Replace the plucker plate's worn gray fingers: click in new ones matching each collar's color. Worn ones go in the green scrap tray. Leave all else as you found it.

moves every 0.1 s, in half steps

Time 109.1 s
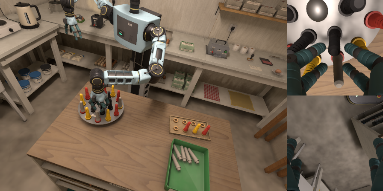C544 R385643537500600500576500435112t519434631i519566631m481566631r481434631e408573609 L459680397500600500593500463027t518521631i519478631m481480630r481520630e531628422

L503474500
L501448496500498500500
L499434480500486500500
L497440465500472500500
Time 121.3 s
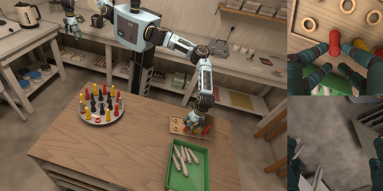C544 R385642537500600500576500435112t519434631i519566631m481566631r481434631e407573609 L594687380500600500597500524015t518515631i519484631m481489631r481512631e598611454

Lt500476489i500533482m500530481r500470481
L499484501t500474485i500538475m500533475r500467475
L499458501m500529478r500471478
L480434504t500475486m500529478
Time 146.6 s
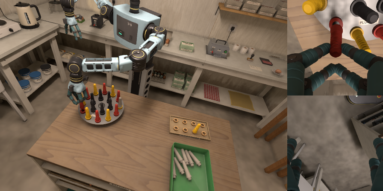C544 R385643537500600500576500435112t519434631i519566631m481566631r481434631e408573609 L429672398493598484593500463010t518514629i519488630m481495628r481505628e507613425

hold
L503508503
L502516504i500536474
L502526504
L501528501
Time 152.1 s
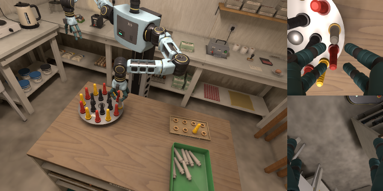C544 R385643537500600500576500435112t519434631i519566631m481566631r481434631e408573609 L485670412500600500598500478026t518521631i519479631m481479631r481521631e561610422

L501500501
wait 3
L499500501
hold
hold
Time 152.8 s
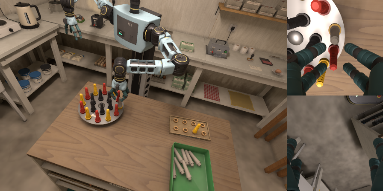C544 R385643537500600500576500435112t519434631i519566631m481566631r481434631e408573609 L485670412500600500598500478026t518521631i519479631m481479631r481521631e561610422

hold
L503516503
L503534503
L503548503
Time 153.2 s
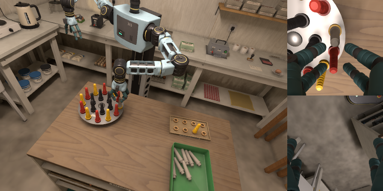C544 R385643537500600500576500435112t519434631i519566631m481566631r481434631e408573609 L485673412500600500598500478026t518521631i519479631m481479631r481521631e560611422

L503548503t500494500i500506500m500505500r500494500
L501538501t500496499i500504499m500504499r500496499
L502526504t500489496i500517494m500517494r500483494
L501514501t500496500i500504500m500504500r500495500
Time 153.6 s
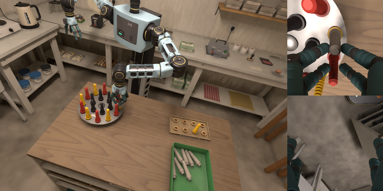C544 R385643537500600500576500435112t519434631i519566631m481566631r481434631e408573609 L485679412500600500598500479013t518515629i519486629m481488628r481511629e560613422

L503506503t500503502i500497502m500501502
Lm500498503r500501502
Li500498500m500502501r500499501
Lt501493498i500509497m500507498r500493498
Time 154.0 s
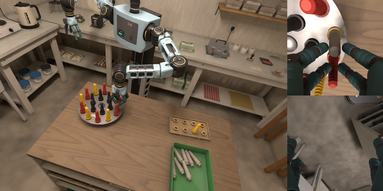C544 R385643537500600500576500435112t519434631i519566631m481566631r481434631e408573609 L485680412500600500598500478019t518518632i519483631m481488631r481511631e560613422

Lt501482492i500525488m500521489r500479489
Lt500474486i500537478m500532478r500468478
L501494501t500469480i500545464m500537467r500463467
L501486501t500468478i500546460m500538465r500462464
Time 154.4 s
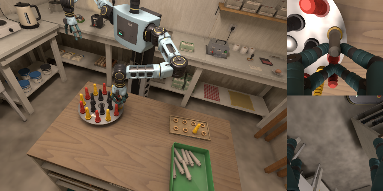C544 R385643537500600500576500435112t519434631i519566631m481566631r481434631e408573609 L485680412500600500598500479010t519513630i519486630m481495628r481504627e560613422

L501470501i500547458m500538463r500462463
L503450503t500468478
L518440492i500547457r500462462
L543438469499500501500t500467477i500548455m500539461r500462461
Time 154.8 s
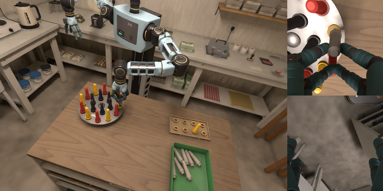C544 R385643538500600500576500435112t519434631i519566631m481566631r481434631e408573609 L486673412500600499598500478010t519512629i519486630m481495628r481504627e561612422

L573450445497496500500
L598468427492492500500
L612486421484488499500
L617494418480484498500
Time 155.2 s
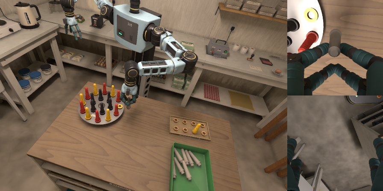C544 R385643537500600500576500435112t519434631i519566631m481566631r481434631e408573609 L501668399499600494599500483010t519512629i519486630m481495628r481504627e572608427

L619498417476482497500
L619498417473480497500
L619500417470480497500
L619502419469478495500
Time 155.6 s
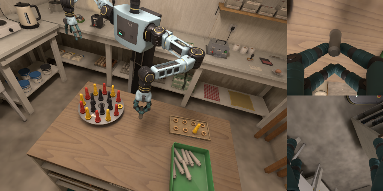C544 R385643537500600500576500435112t519434631i519566631m481566631r481434631e408573609 L518668387501598482600497493010t519512629i519486630m481495628r481504627e583605435

L619502419467476497500
L619504419467476497500
L619504419466476496500e532492536
L620506418466476496500e527496530
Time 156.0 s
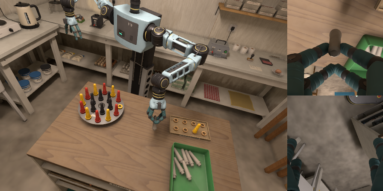C544 R385643537500600500576500435112t519434631i519566631m481566631r481434631e407573609 L540668371507593463600496509010t519512629i519486630m481495628r481504627e590603442

L617508418466476496500e521498525
L617510418467476497500e515500516
L616514419467476497500
L616518419469478498500
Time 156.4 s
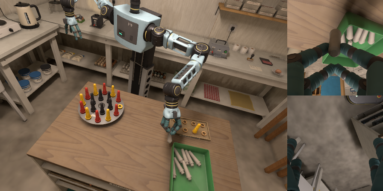C544 R385643537500600500576500435112t519434631i519566631m481566631r481434631e407573609 L557670358514586450598496521010t519512629i519486630m481495628r481504627e593603445

L616526419472480498500
L615534421474482498500
L612542421479486497500
L609546421483488498500
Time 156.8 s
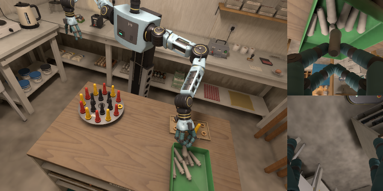C544 R385643537500600500576500435112t519434631i519566631m481566631r481434631e407573609 L579676342521577440595500532010t519512629i519486630m481495628r481504627e591604443

L605550423
L595556430
L574556444496498499500t500482491i501530482m500524484r500476484
L547552464t500499500i500499500m500499500r500499500
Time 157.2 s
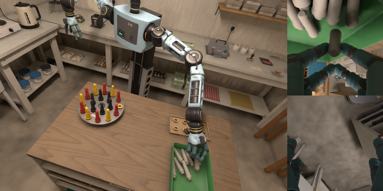C544 R385642537500600500576500435112t519434631i519566631m481566631r481434631e407573609 L594685331523575438594500535011t519513629i519486630m481494628r481504628e583610435

L522540482t500502500i500498500m500498500r500502500
L507524496t500504500i500497500m500496500r500504500
Lt500507500i500495500m500492501r500510501
Lt500508501i500494500m500490502r500512502
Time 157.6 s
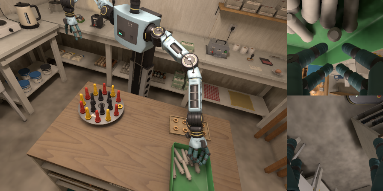C544 R385643537500600500576500435112t519434631i519566631m481566631r481434631e408573609 L595689329523575437594500535022t519519630i519480631m481488629r481511629e579613432

Lt500504501i500497500m500490502r500511502
L499500501r500508502
Lm500496501
hold
L500490503
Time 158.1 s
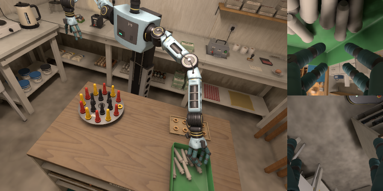C544 R385643537500600500576500435112t519434631i519566631m481566631r481434631e407573609 L595690329523575437594500535027t519521631i519478631m481480630r481520631e578614432

L502470507m500499500r500501500
L505450518501500501500
L513438548510500504500
L523440578520502508500
